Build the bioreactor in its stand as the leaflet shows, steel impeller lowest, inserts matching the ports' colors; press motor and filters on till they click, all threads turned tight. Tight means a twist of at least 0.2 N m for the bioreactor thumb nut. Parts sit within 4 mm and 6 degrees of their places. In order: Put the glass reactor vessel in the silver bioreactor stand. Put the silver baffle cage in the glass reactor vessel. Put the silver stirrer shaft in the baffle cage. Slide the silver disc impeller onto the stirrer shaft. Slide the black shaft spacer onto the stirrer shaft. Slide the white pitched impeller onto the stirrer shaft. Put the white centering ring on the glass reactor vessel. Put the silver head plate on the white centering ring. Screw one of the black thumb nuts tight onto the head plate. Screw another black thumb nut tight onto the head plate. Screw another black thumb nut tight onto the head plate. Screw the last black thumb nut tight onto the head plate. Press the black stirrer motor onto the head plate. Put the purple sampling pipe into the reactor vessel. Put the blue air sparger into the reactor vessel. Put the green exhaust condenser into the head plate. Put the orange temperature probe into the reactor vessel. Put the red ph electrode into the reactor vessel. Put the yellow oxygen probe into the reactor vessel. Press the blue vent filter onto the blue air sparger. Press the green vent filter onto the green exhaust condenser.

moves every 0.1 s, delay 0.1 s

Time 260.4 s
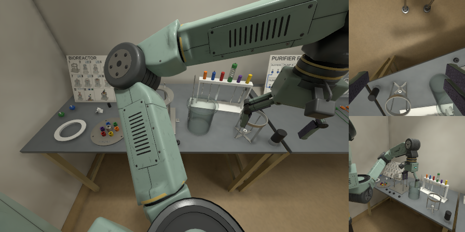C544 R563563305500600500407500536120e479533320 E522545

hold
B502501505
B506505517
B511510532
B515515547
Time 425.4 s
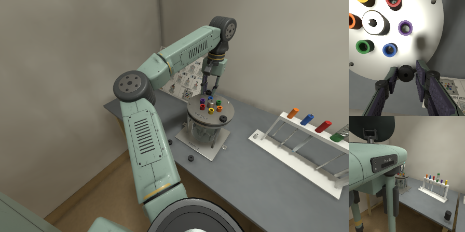C544 R541585381500600500415501553033e475552327 E522545

hold
hold
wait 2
R500500500500477500500
R500500500499454500500
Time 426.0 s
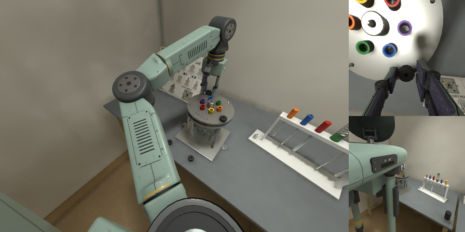C544 R541585381501600500416501554033e474552327 E522545

R500500500499446500500
R500500500500443501500
R500500500500444501500
R500500500500444500500
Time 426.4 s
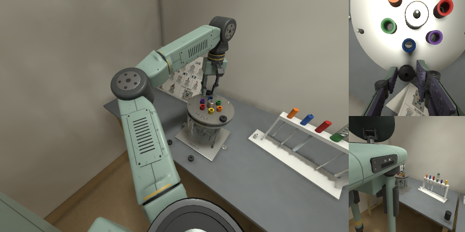C544 R541585381501600500400501492033e474549326 E522545

R500500500500445499500
R500500500500445500500e500486494
R500500500499445500500
R500500500500445500500
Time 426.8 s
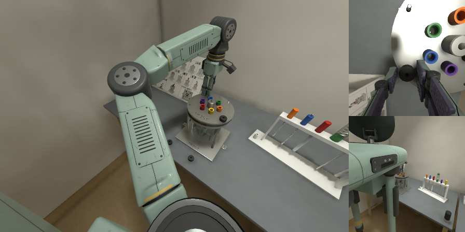C544 R541585381500600500448500414033e475544324 E522545

R500500500500444500500
R500500500500444500500e500498499
R500499500500444500500
R500500500500444500500e499502501
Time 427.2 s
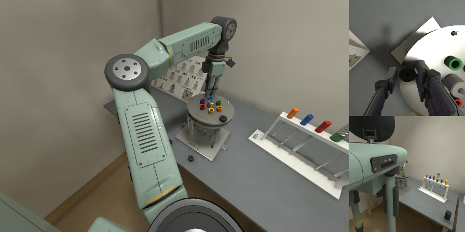C544 R541585381500600500528500404033e475540322 E522545

R499500500500445500500e499503501
R500501500500445500500
R500500500500444500500e500500500
R500499500500445500500
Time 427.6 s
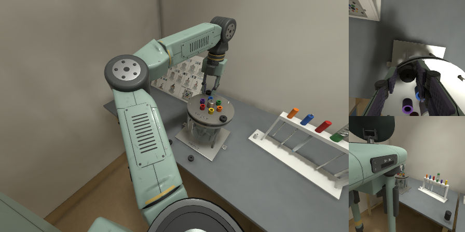C544 R541585381500600500591500458033e475539322 E522545

R500501500499445500500e500498499
R500500500499445500500e500503502
R500500500500445500500
R500500500500444500500e500503501
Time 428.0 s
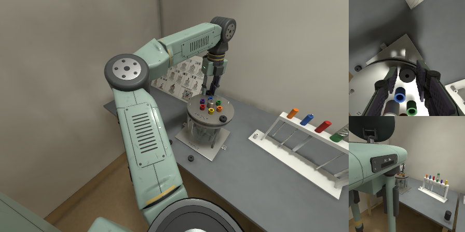C544 R541585381500600500596500529033e475540322 E522545

R500499500500445500500
R500500500500445500500e501499500
R500500500500445500500e500502502
R500501500499448500482
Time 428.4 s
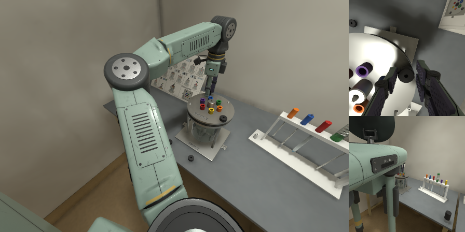C544 R541585381500600500533500594033e475539321 E522545

R500500500499466500500
R500499500500486500500
hold
R500501500500499500500
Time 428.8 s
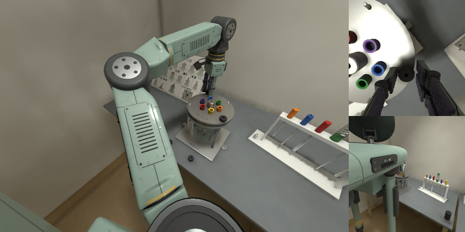C544 R541585381501600500482500598033e475538321 E522545

R500500500
hold
hold
hold
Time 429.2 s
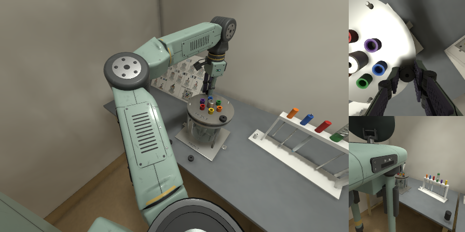C544 R541585381501600499481501598025e475538321 E522545

R500500501501524500500
R500500501501547500500
R500500501500555500500
R500500501501555500500e498515506
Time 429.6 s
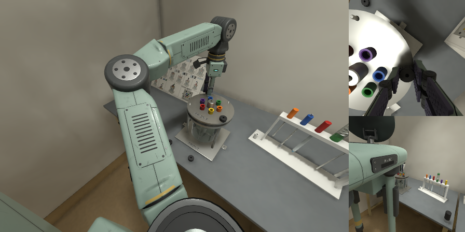C544 R541585381500600499516500599024e475541322 E522545

R500500501501555499500
R500500501500557500500
R500500501501557500500
R500500501501554499500
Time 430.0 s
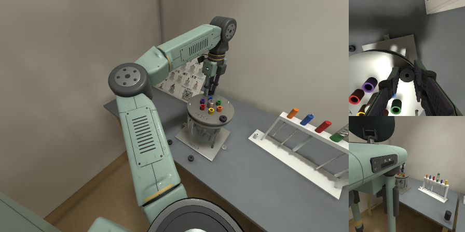C544 R541585381500600499577500563024e475546325 E522545

R500500501500555499500
R500500501500555499500
R500500501501557499500e499500500
R500500500501556499500
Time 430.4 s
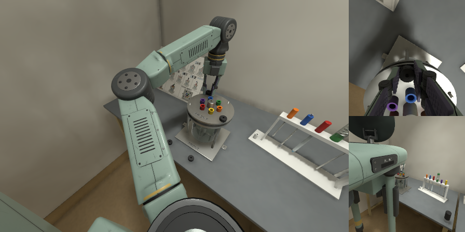C544 R541585381500600499597500476024e475550326 E522545

R500500500500555499500
R500500500500556500500e500503501
R499500500500556500500e500494498
R499500500500556500500
